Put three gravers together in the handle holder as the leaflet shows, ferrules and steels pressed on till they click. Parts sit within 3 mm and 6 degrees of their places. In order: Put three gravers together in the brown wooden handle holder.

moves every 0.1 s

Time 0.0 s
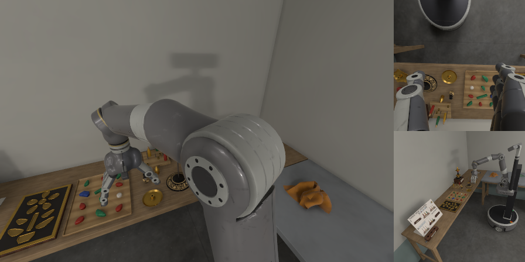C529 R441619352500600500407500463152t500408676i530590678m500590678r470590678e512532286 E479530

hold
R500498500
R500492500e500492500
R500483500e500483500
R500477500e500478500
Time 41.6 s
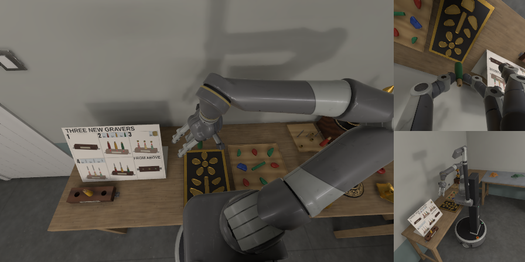C554 R504633335487598517410496457013t500480676i530596676m500516678r470596676e607563305 E494554

R436505477499494502500e447481547
R439507478499495502500e443482540
R441509479499495502500e441484534
R443510481500495502500e440486529
R445512482500496502500e439489523
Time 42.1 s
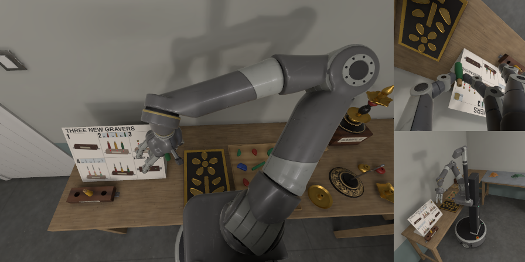C554 R469637322486598515414496448013t500480676i530596676m500516678r470596676e574551326 E494554

R446514483499496502500e440492519
R447515483499496502500e440496516
R449517485499496501500e442490504
R452518486500496501500e443481488
R453517486500497502500e446481482
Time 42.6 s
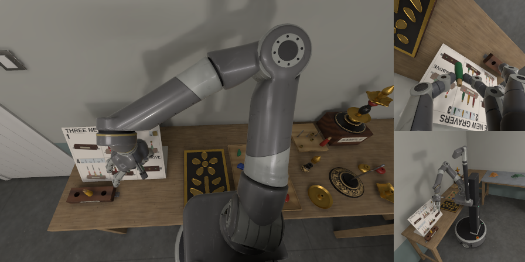C554 R441646313485598514418496443013t500480676i530596676m500516678r470596676e540544329 E494554

R453516486499497502500
R453518487499497502500
R452520488500497502500
R450521486e447520504
R447522485e445525503
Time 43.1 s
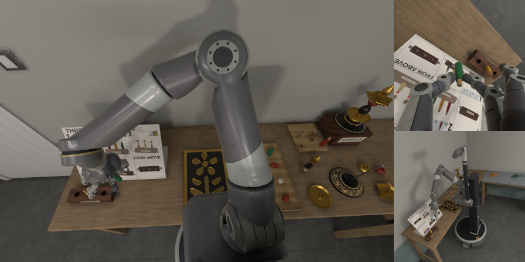C554 R418655307484598513421495439013t500480676i530596676m500516678r470596676e511548328 E494554

R447526485e445528499
R450531486e448531497
R462530489
R478525494
R491516498
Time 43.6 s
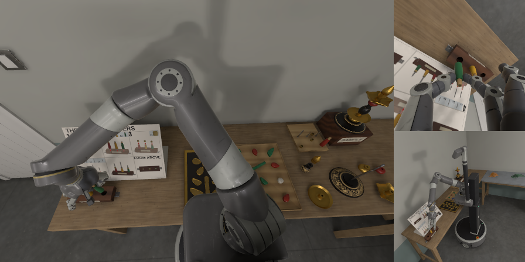C554 R394672299484598513421495439013t500480676i530596676m500516678r470596676e487562326 E494554

R497508499
hold
hold
hold
hold
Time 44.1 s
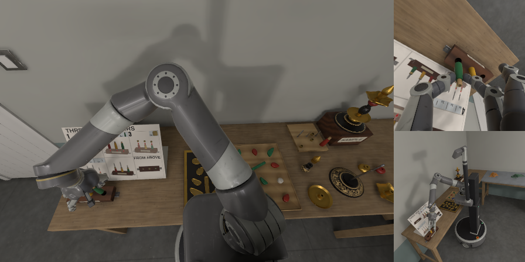C554 R393674299483598513421494439013t500480676i530596676m500516678r470596676e486563327 E494554

hold
hold
R500500500
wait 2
R500509501
R500518501
R500519500
R500514500
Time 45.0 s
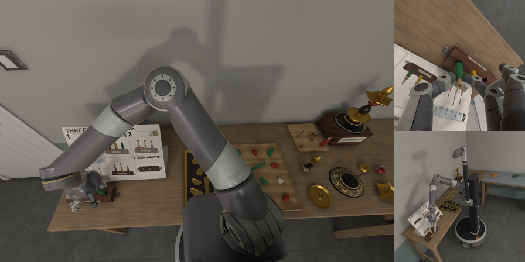C554 R393680299483598513421494439013t500480676i530596676m500516678r470596676e484566327 E494554

R501512500
R500512500
R500512500
R500511500
hold
